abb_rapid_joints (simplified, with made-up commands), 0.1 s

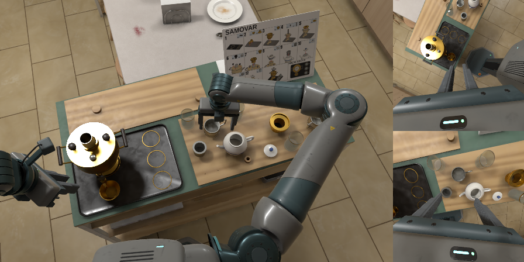R joints 105 57 -111 118 -86 79 78, 526 -314 204, 0 1 -100, -32 -95 -1, 102. L joints 133 47 -82 133 -50 85 -144, 354 148 497, 14 -20 -97, -82 -58 0, 26. Torso joints 752. Base. Camera 52 -95 1294, 40 -12 -91, -29 -96 0
T_ROB_R: MoveAbsJ [105.2,57.0,-110.7,117.6,-86.0,79.0,77.6], v10, fine, tool0;
T_ROB_R: g_MoveTo 102.0;
T_ROB_L: MoveAbsJ [132.8,47.3,-82.1,133.1,-50.0,85.3,-143.9], v10, fine, tool0;
T_ROB_L: g_MoveTo 26.3;
Set_torso [752.3];
Set_base [0.0,0.0,0.0];

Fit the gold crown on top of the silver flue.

T_ROB_R: MoveAbsJ [103.6,64.3,-111.9,114.4,-88.5,78.8,67.8], v400, fine, tool0;
T_ROB_L: MoveAbsJ [132.8,47.3,-82.1,133.1,-50.0,85.4,-143.9], v10, fine, tool0;
Set_base [0.0,-0.2,0.0];
